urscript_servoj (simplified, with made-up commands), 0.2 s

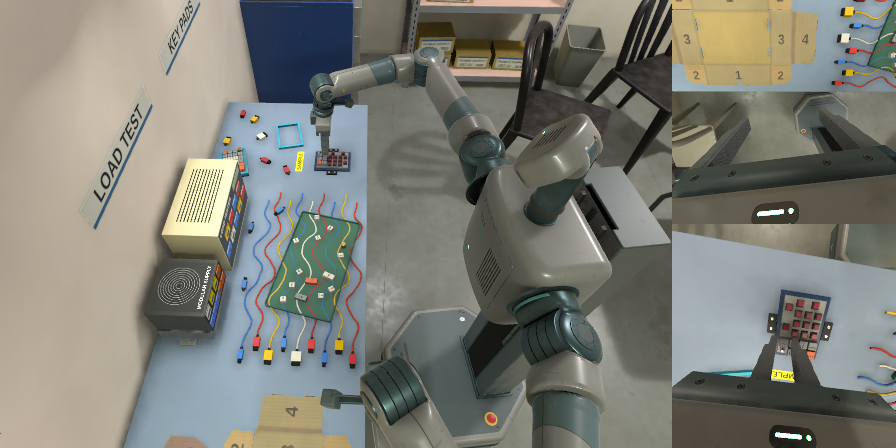R joints 67 88 -72 99 -92 86 20, 454 -635 41, 0 0 -100, 14 99 0, 26. L joints 115 65 -85 125 -65 106 -115, 430 335 273, 0 0 -100, 0 -100 0, 128. Torso joints 698. Base. Camera 512 476 1119, -5 -58 -81, -100 10 -1
right: servoj([1.1721, 1.5394, -1.2489, 1.7365, -1.5990, 1.4925, 0.3409])
right: rq_move(203)
left: servoj([2.0034, 1.1267, -1.4783, 2.1829, -1.1292, 1.8481, -2.0129])
left: rq_move(0)
set_torso([0.698])
set_base([0.000, 0.000, 0.0000])

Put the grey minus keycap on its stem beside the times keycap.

right: servoj([1.1695, 1.5362, -1.2505, 1.7345, -1.6010, 1.4922, 0.3420])
right: rq_move(193)
set_base([0.000, 0.000, 0.0004])
